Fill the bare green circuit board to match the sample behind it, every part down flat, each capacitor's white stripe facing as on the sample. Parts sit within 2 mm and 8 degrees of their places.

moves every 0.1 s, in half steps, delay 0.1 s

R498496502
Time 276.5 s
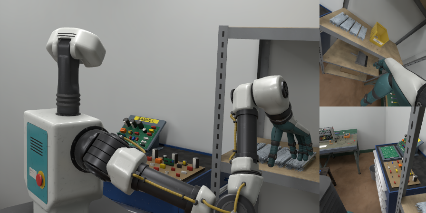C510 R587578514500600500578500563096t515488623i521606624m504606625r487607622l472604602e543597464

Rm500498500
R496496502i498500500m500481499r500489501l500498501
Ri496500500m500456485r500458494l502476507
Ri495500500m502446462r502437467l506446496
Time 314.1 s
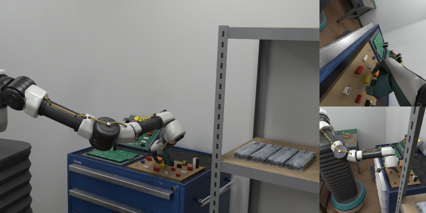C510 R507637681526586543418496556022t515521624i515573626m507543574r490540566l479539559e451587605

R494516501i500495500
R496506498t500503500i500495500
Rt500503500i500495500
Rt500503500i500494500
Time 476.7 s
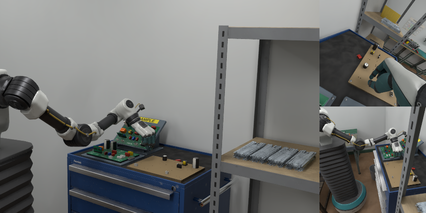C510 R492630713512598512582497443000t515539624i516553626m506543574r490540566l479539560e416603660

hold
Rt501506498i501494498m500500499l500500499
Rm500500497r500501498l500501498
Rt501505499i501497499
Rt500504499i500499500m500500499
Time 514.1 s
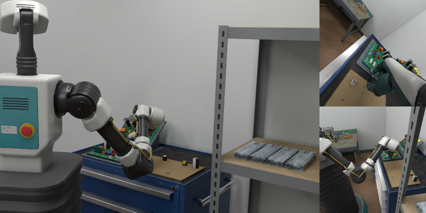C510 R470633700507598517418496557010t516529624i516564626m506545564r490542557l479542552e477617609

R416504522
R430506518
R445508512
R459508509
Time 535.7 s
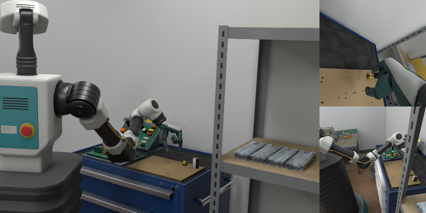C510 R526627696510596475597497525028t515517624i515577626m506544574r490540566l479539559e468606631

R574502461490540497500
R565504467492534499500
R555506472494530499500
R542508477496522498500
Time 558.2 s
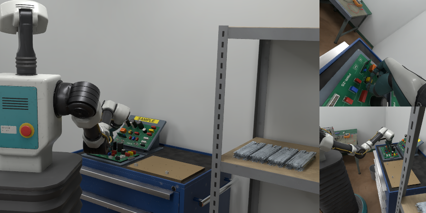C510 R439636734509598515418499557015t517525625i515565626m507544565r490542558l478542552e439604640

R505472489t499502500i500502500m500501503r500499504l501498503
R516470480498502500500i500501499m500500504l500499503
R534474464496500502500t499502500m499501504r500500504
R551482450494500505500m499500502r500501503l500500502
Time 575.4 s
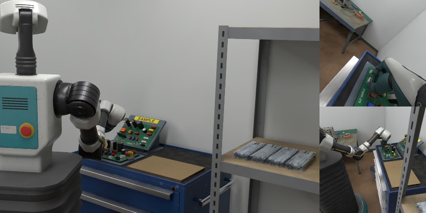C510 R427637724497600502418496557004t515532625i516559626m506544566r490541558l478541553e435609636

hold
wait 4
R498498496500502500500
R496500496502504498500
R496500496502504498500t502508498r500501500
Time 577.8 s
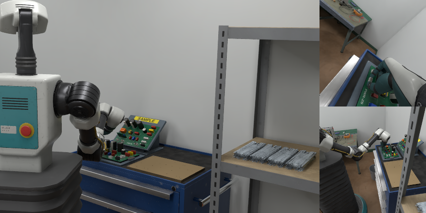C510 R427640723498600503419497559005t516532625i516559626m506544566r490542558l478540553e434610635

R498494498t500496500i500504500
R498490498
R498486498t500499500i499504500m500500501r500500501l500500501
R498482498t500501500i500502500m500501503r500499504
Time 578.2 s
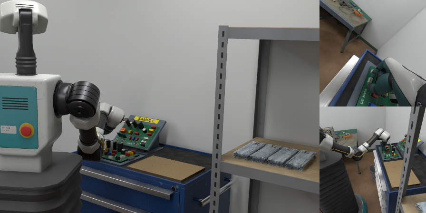C510 R427639723498600503419497559010t516528625i516563626m506544566r490542558l478540553e434610635

R498480498i500500499m500500504r500499505l500500502
R498484498m500501504r500499505l501498503
Rt499501500m500500502r500499503l501498503
Rm500500502r500500502l501499503
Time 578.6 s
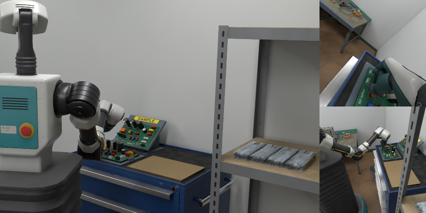C510 R427636723498600503419497559009t515530625i516564625m506545570r490540565l479539557e434609636

Rm500500502
Rm500500502r500500501l500500502
R498492498t500488499i499512500m500500502
R498484498t500476499i499524500
R500472498t500472500i499528500l500501501
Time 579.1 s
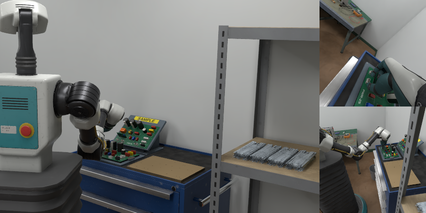C510 R427635723498600503419497559019t515524624i515570625m506544573r490540566l479539559e434609636

R500460496i500519500m500499501
R505446493
R513432487
R526424477
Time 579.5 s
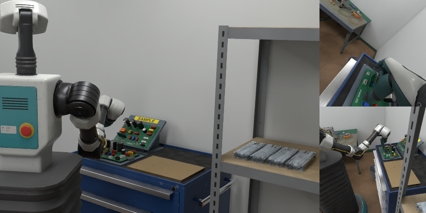C510 R429625722498600503419497559054t515500625i515594626m506543574r490540566l478539560e435607638

R542420465
R559430453
R574446441
R583468434
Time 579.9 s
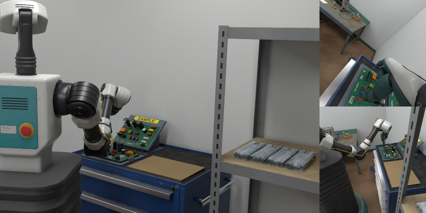C510 R438612715498600504419496559054t515499625i515594626m506543574r490540566l478539560e446608637

R589482432
R589494432
R589498432
R581500436
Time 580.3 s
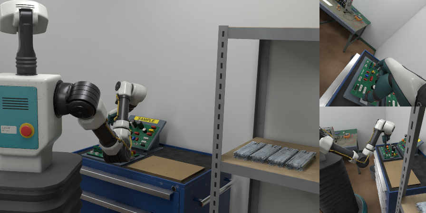C510 R457609701498600504419497559054t515499625i515594626m506543574r490540566l478539560e470610625

R570502444
R555504454
R539506467
R524506479
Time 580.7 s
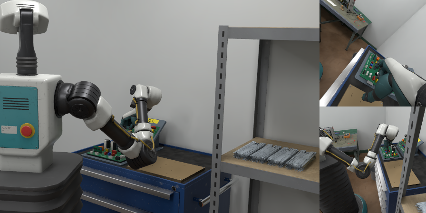C510 R473610690498600503419497559054t515499625i515594626m506543574r490540566l478539560e489607611

R513506488
R504504496
R500502498
hold
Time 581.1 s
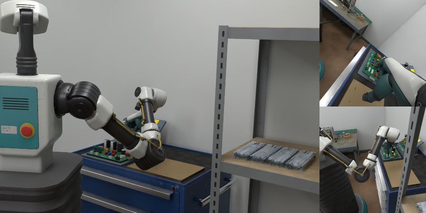C510 R474612688498600503419497559054t515499625i515594626m506543574r490540566l478539560e492606608

hold
hold
hold
hold
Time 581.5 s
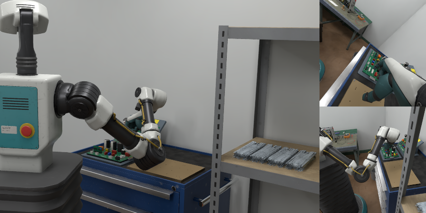C510 R475612688498600503419497559054t515499625i515594626m506543574r490540566l478539560e492606608

hold
hold
hold
hold
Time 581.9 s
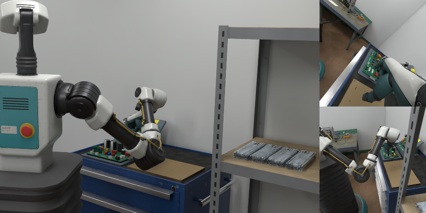C510 R475612688498600503419497559054t515499625i515594626m506543574r490540566l478539560e492606608

done
